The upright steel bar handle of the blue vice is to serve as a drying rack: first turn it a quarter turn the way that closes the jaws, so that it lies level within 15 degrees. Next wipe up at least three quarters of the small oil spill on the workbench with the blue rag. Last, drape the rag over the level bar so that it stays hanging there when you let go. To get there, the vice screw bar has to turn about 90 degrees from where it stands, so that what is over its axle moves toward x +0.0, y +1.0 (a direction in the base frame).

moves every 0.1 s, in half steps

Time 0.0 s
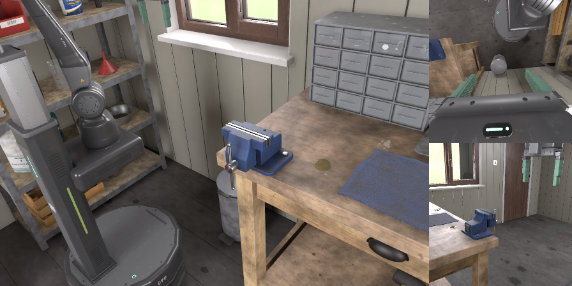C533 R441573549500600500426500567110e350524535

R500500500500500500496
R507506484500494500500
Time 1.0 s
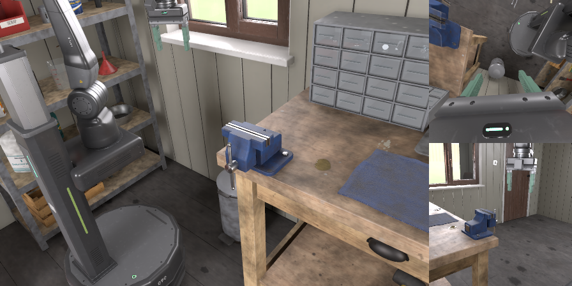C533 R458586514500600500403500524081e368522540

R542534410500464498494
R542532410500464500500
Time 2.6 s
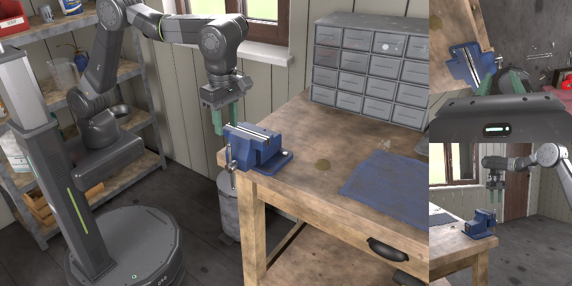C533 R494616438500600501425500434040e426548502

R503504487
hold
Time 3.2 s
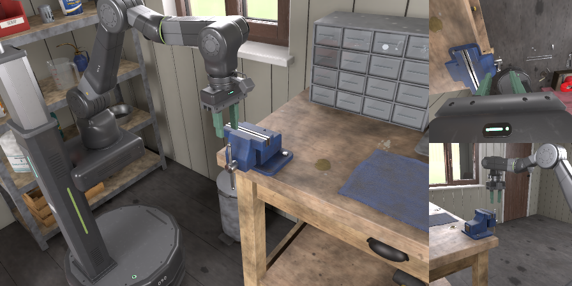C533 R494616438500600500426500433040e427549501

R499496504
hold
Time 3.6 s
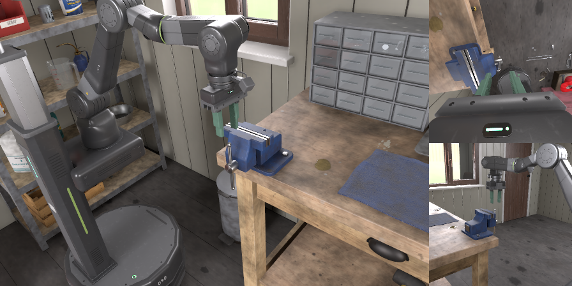C533 R494616438500600500426500433040e427549501

R497522507
R498540511500500500491
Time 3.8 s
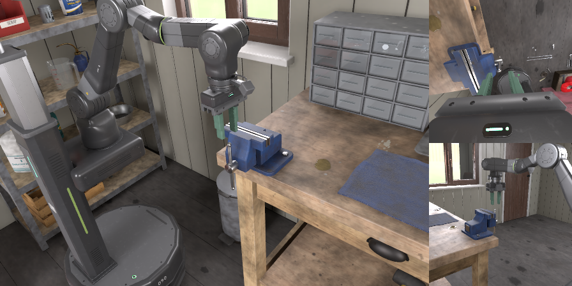C533 R494620439500600500426500433031e427549502

R499550513
R498550511500500500497
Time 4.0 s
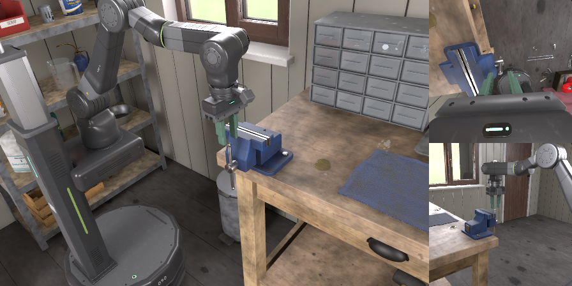C533 R494624440500600500426500433031e427549502

R499544506
R499534502
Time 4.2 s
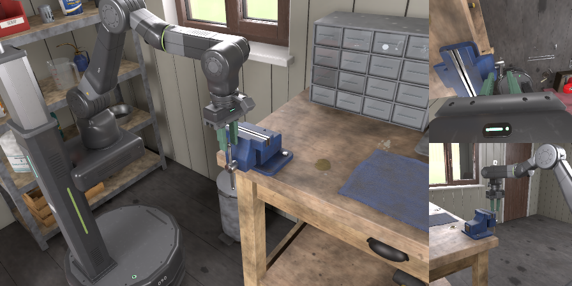C533 R494630440500600500426500433028e428550502

R498518500
hold
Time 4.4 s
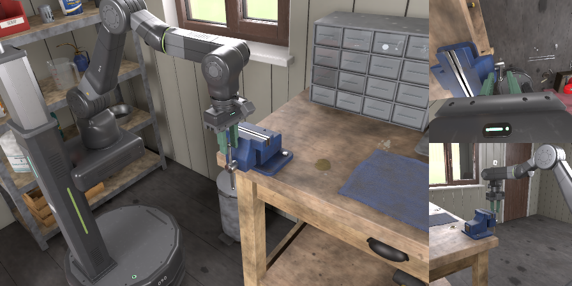C533 R494632440500600500426500433028e428550501

hold
R499498502500500500472
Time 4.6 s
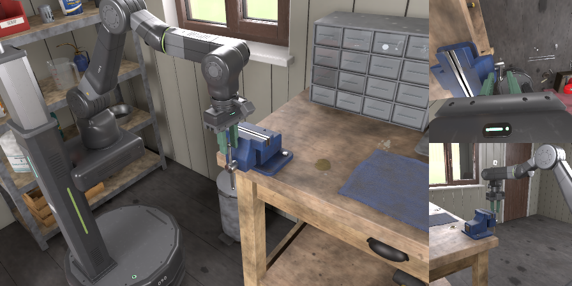C533 R494632440500600500426500433028e428550501

hold
hold
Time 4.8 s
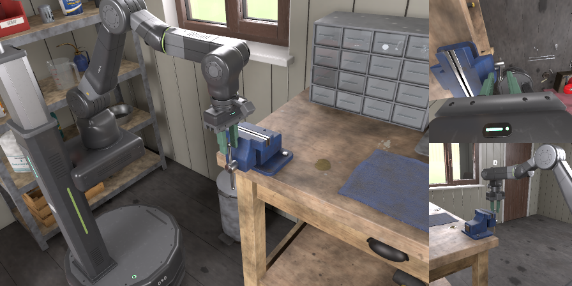C533 R494632440500600500426500433028e428550501

hold
hold
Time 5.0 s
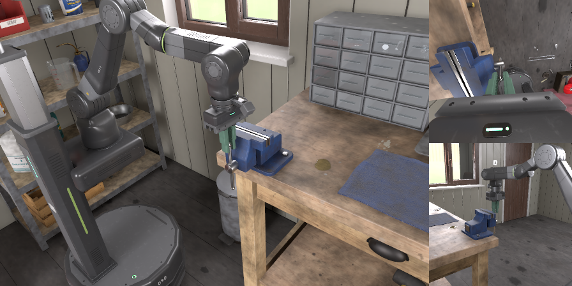C533 R494632440500600500426500433012e428550501

hold
hold
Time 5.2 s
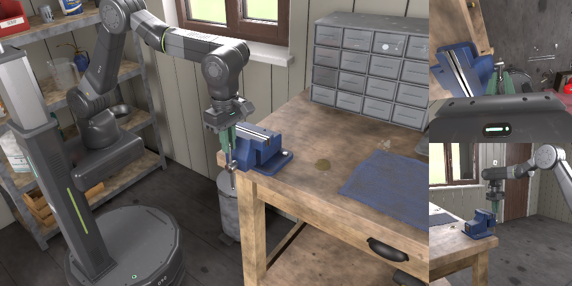C533 R494632440500600500426500433012e428550501

R494500508497500497500
R489500513494498493500
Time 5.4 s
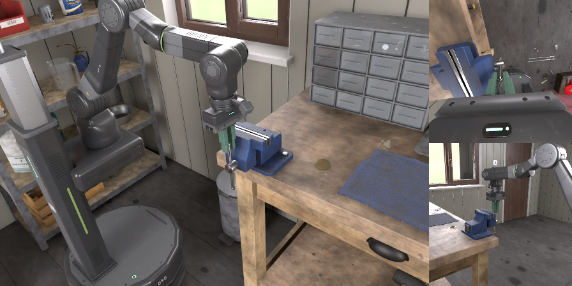C533 R494632440502600499426501433012e427549502

R480502521493496489500
R475506524493496487500
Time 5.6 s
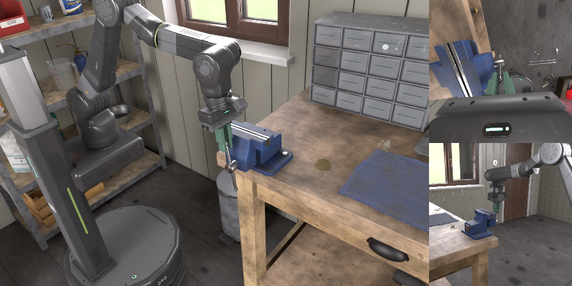C533 R492632442507600496427502432012e424546505

R472512529490496486500
R472518529489494486500
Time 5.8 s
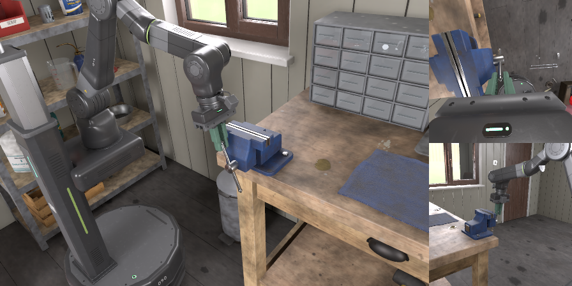C533 R489633445513599491428503431012e419542508

R472526529486492485500
R473532527486494485500
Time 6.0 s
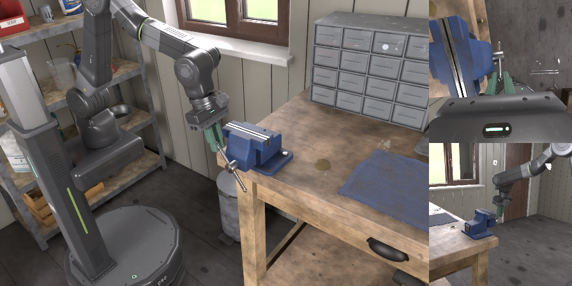C533 R486636448519597486430504429012e415538511

R477536524487494487500
R482538519485496487500
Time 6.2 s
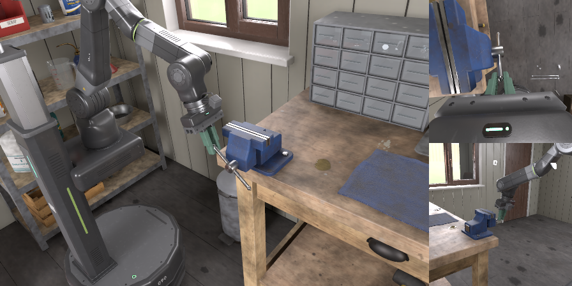C533 R484640450525595481431503427012e412536514

R487538513485496489500
R490538511486496491500
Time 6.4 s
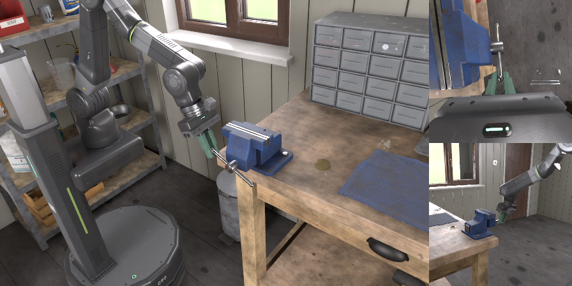C533 R483644451529592475432502426012e411535515

R494534508488498491500
R497528505490500492500
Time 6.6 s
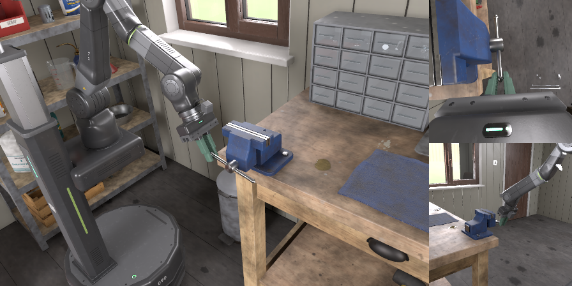C533 R482647451533590471433501426012e411535516

R499520502493500496500
R500514502495498497500
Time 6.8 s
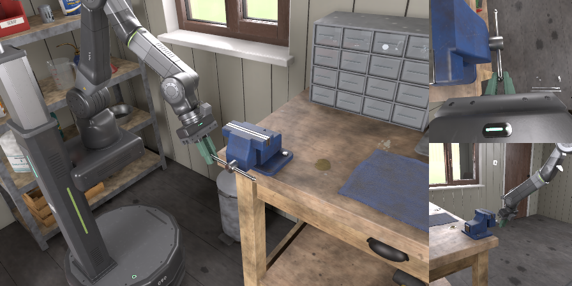C533 R482649451535589469433500426012e411535516

hold
hold
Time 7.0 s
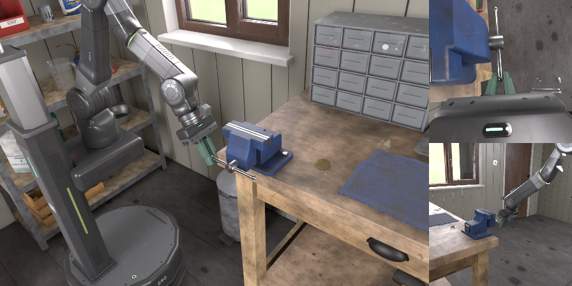C533 R482650451535588468433500426012e412535516

hold
R500500502500500500522
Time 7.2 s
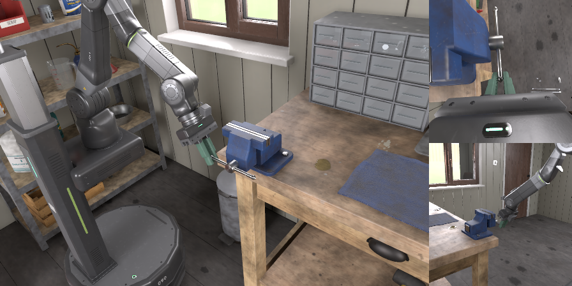C533 R482650451535588469433500426012e412535516

hold
hold
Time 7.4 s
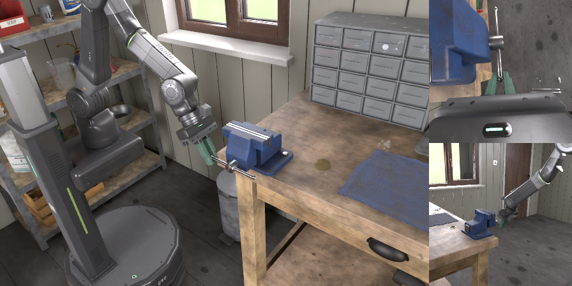C533 R482650451535588468433500426014e412535516

hold
hold
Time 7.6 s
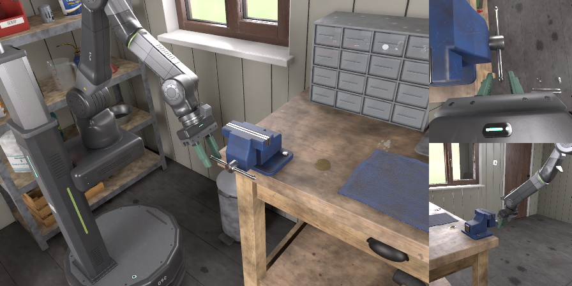C533 R482650452535588469433500426034e412535516

hold
R498482500
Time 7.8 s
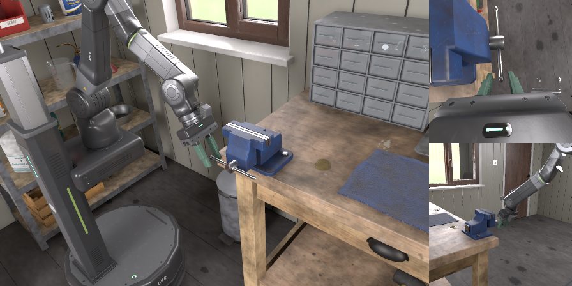C533 R482650452535588469433500426034e412535516

R496454499
R495428497
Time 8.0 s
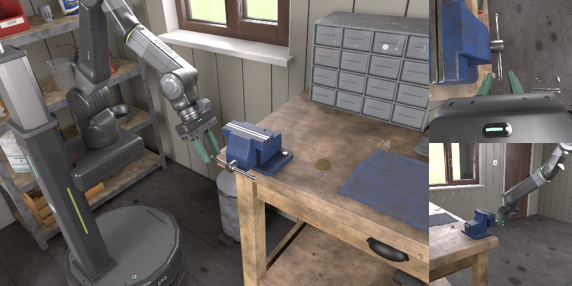C533 R482643451535588469433500426034e409534517

R495408495
R502402491500500500503
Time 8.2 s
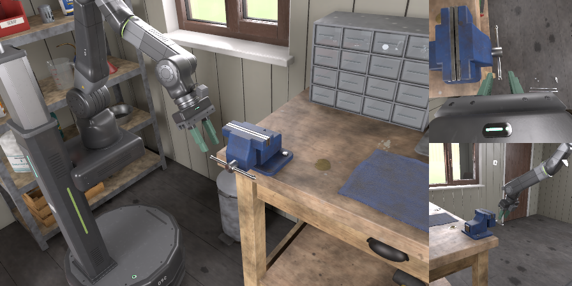C533 R482633450535588468433500426034e404531519

R514404482
R536418469497500497505
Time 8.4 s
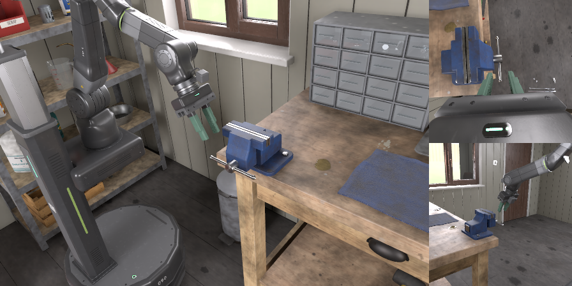C533 R484623448536588468433500426034e401530521

R559438455491498490500
R576460447487498487500
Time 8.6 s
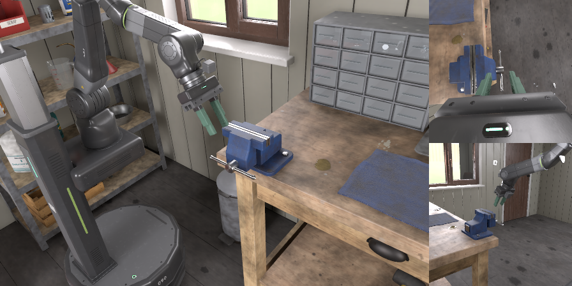C533 R492617442540585465434500425039e403531519

R584476445487498487500
R591488452489498486503
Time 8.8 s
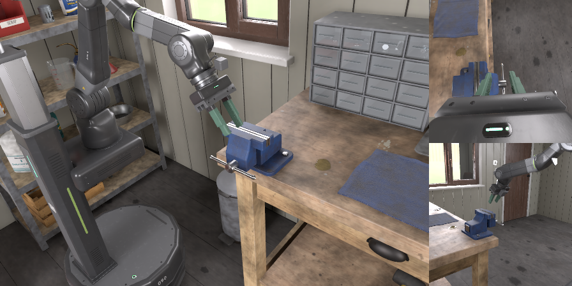C533 R501615436544582462434500425042e409534516

R595492457488498484500
R597494465486498485500
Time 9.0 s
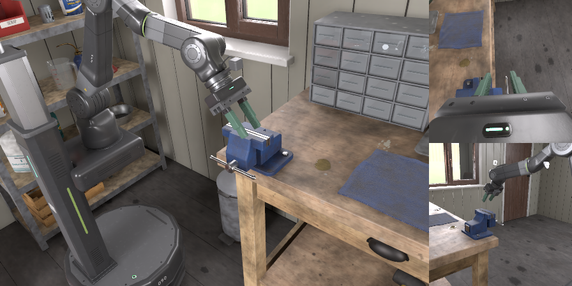C533 R512614431548577459435500424042e415538513

R599498475489498486500
R602504480489498486500
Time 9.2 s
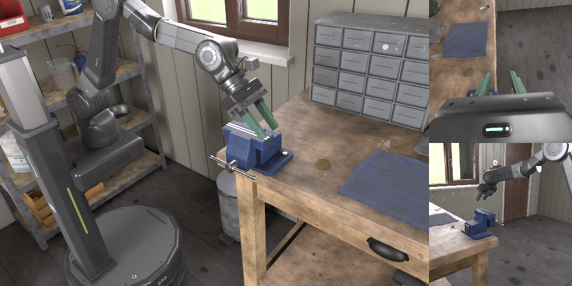C533 R523614428552573456435500424042e422543510

R601512484489498486500
R599522491489498488503
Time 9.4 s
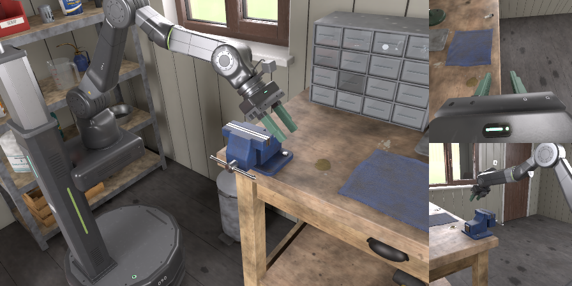C533 R534616427555569454436500423042e429548508

R595532494491500490500
R590544497496500493508
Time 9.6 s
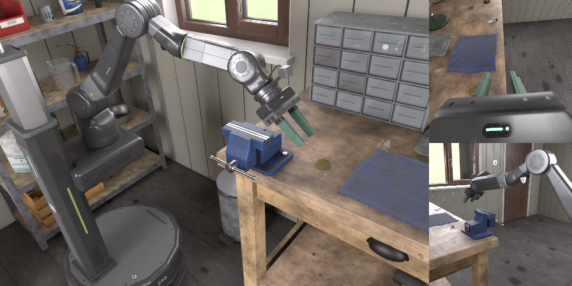C533 R545621426557566452436500423050e437555506

R583556503
R577562504498500499505
